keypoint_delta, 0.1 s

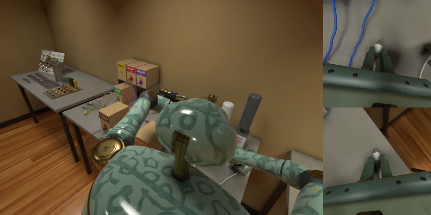R 453 713 562, 48 84 24, 47 -2 -88, 16. L 295 660 687, 40 87 30, 59 0 -81, 16. Base. Camera 732, 2 51 86, 100 -4 0

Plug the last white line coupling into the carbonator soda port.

R498485499506500486491501514 L489489499489499517507499490 B500500500
